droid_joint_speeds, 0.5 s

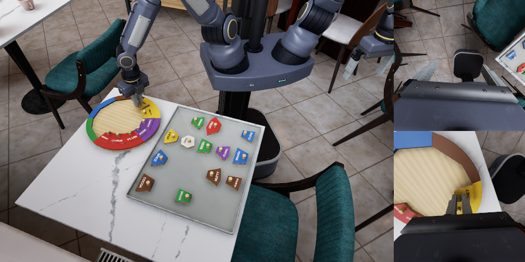R joints 45 23 -37 112 19 31 55, 150 -557 798, 0 0 -100, -54 84 0, 11. L joints -24 15 -10 100 -18 72 21, 418 171 1025, 0 0 -100, 0 -100 0, 110. Torso joints 478. Base. Camera 944 -489 1532, -62 14 -77, 22 98 0

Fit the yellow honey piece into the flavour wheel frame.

[0.04, 0.04, 0.03, 0.00, 0.04, -0.04, -0.02, 0.93, 0.00, 0.00, 0.00, 0.00, 0.00, 0.00, 0.00, 0.00, 0.000, 0.000, 0.000, 0.000]
